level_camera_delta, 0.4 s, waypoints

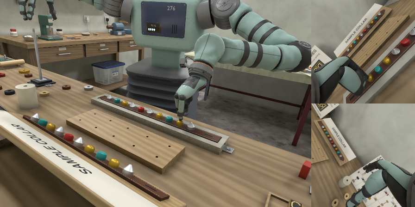R -346 26 702, 0 100 0, -34 0 -94, 81, tips 13 -10 103, 18 89 104, 3 90 105. L 86 253 519, 0 100 0, 58 0 82, 0, tips 18 -37 67, 14 -41 105, 5 -36 63. Camera 299, 2 39 92, 100 -6 0

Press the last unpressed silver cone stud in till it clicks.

R501499500500500500500 L527494480500499500500t500500500i500502499m500500500
